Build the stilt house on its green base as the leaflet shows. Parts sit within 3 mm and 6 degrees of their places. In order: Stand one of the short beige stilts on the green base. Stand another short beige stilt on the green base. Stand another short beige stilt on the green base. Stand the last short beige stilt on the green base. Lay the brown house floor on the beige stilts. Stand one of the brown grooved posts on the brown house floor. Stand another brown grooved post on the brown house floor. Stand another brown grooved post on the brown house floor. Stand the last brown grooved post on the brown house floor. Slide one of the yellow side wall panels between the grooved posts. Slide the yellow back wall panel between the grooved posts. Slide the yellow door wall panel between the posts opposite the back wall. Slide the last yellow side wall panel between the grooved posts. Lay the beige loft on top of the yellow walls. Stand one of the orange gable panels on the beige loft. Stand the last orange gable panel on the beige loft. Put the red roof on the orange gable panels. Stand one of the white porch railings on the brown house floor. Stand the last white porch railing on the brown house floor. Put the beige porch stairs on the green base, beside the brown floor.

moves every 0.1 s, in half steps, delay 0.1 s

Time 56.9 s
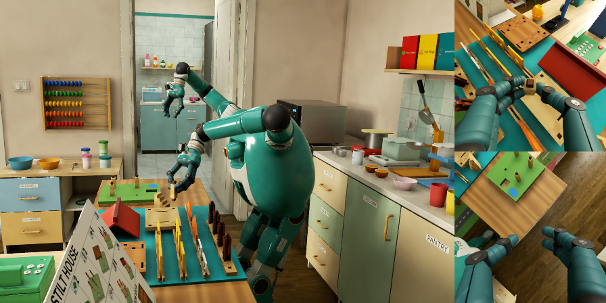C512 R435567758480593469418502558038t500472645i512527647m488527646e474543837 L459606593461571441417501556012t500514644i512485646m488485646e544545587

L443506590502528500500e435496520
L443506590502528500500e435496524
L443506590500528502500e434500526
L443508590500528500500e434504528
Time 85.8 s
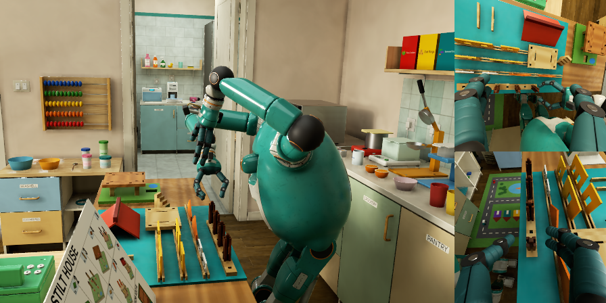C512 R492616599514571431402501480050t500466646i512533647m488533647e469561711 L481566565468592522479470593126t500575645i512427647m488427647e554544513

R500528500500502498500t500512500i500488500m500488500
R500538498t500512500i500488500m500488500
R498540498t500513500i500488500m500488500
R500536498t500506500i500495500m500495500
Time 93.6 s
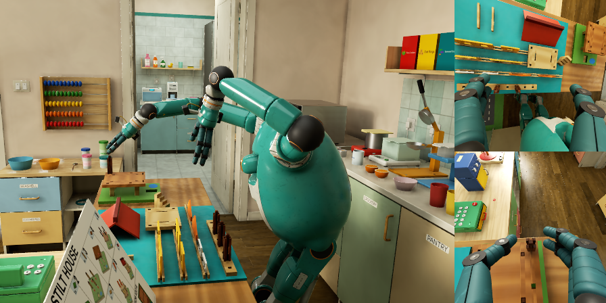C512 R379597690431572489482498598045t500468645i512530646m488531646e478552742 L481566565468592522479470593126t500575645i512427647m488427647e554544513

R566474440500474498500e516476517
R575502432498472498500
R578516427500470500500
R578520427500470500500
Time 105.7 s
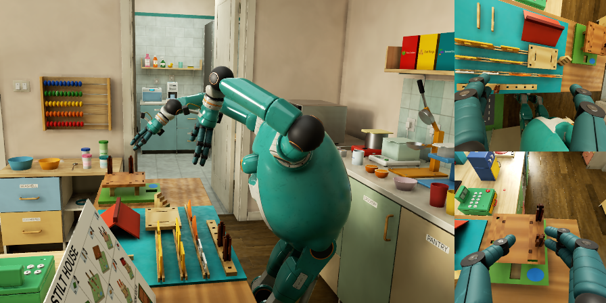C512 R408593688433572481470497595048t500467645i512532646m488532647e491547759 L481566565468592522479470593126t500575645i512427647m488427647e554544513

R562514441498464498500
R564518438498464498500
R564520438500464498500
R562520439500462500500e498500498
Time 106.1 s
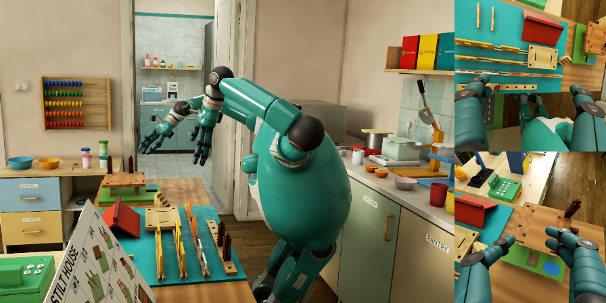C512 R422595674441572463446498584049t500467645i512532646m488533647e493548761 L481566565468592522479470593126t500575645i512427647m488427647e554544513

R562520439498462500500
R564518438498464498500
R561518437498464498500
R561516437498464498500
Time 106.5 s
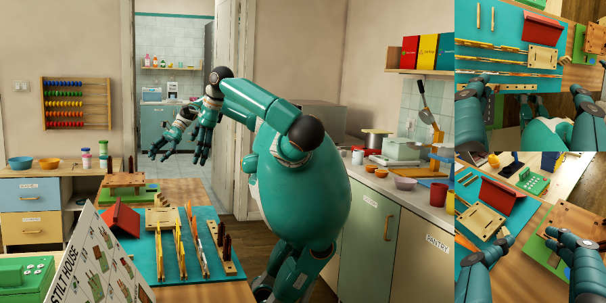C512 R436600660454572448424499566049t500467645i512532646m488533647e491549759 L481566565468592522479470593126t500575645i512427647m488427647e554544513

R561518437500464498500
R561516437500464498500
R561516437498464498500e474508469
R561518437498464498500e473506465
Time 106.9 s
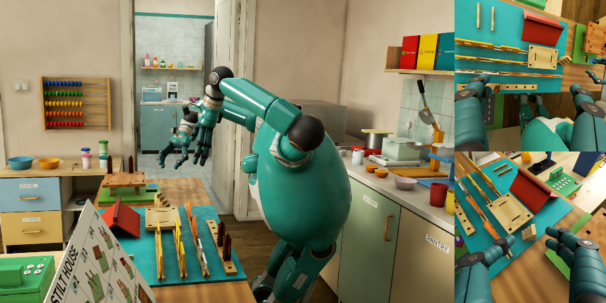C512 R449603646470572437410500543049t500467645i512532646m488533647e486552754 L481566565468592522479470593126t500575645i512427647m488427647e554544513

R556526440500466500500
R546536450500472500500
R530542470500482498500
R511538487
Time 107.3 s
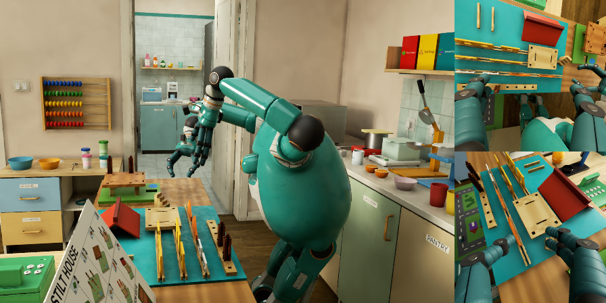C512 R462609633487571431402501520049t500467645i512532646m488533647e480555746 L481566565468592522479470593126t500575645i512427647m488427647e554544513

R502522498
R500508500
hold
L500500500
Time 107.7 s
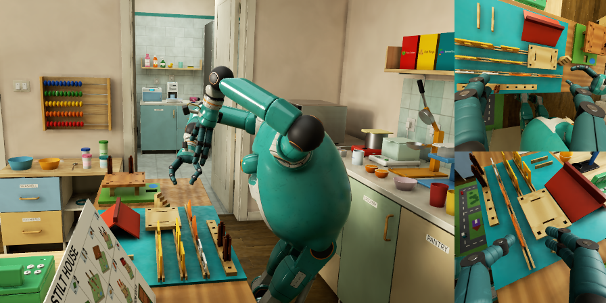C512 R464614632489571430401501516049t500467645i512532646m488533647e479558745 L481566565468592522479470593126t500575645i512427647m488427647e554544513

hold
B500502509
B501505525
B501510542
B501513554
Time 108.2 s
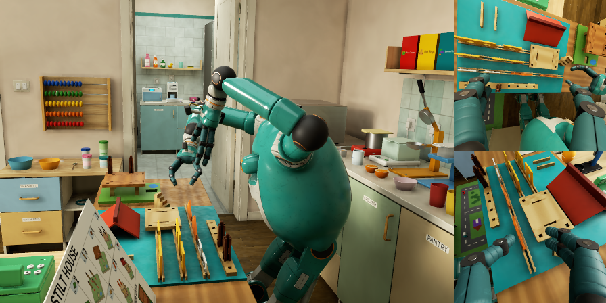C512 R464614628492571430401501513049t500467645i512532646m488533647e475558741 L483566561467592521476471592126t500575645i512427647m488427647e559544512

B501515563
B501516566
B500516564
B500513556
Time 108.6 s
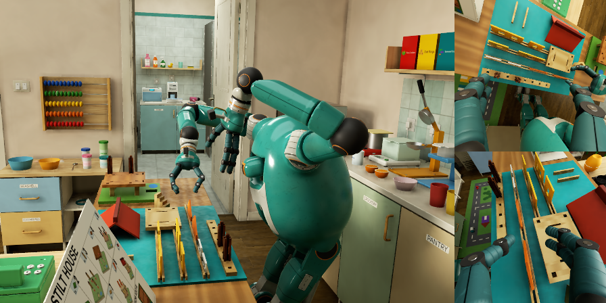C512 R470614603504571430400501495049t500467645i512532646m488533647e460558717 L501566541464592515459470586126t500575645i512427647m488427647e584544506

B501510543
B501506528
hold
hold
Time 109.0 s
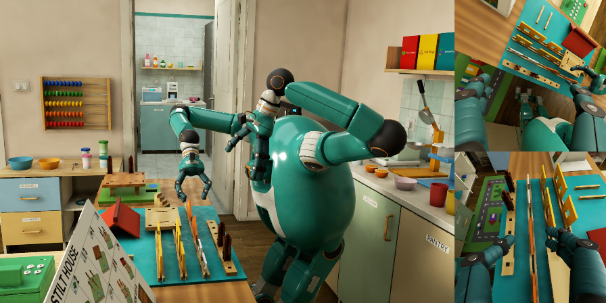C512 R477614585514571431402501482049t500467645i512532646m488533647e452558697 L516566528462592510448470580126t500575645i512427647m488427647e603544505

hold
hold
hold
R505484495
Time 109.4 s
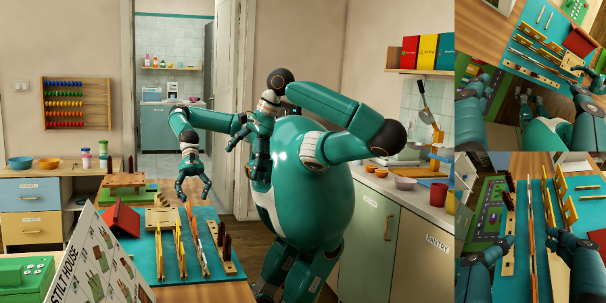C512 R477614585514571431402501482049t500467645i512532646m488533647e452558697 L516566529462592510448470580126t500575645i512427647m488427647e603544505

R510470487
R527476465
R541490443
R551498428
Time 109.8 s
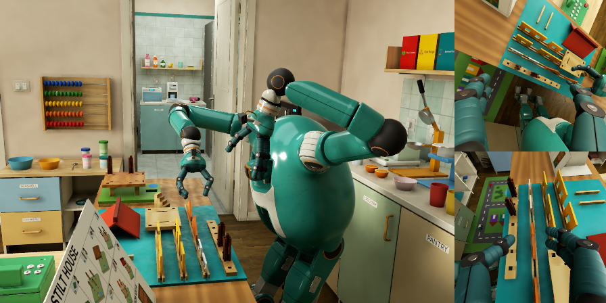C512 R480610582514571431402501482049t500467645i512532646m488533647e452556693 L516566529462592509448470580126t500575645i512427647m488427647e603544505

R556500424e504498406
R556500424e510498404
R556504426e516504407
R551510430e516510417
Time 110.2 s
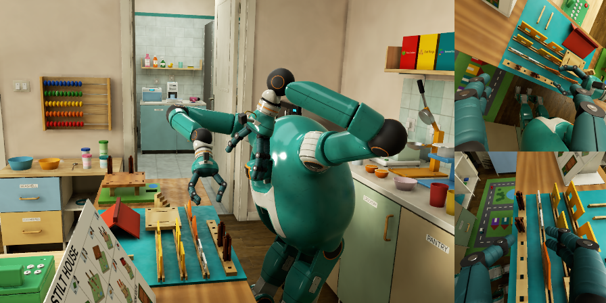C512 R491609565514571431402501482049t500467645i512532646m488533647e453556673 L516566528462592509448470580126t500575645i512427647m488427647e603544505

R544512439
R527524463
R512524483
R502518496
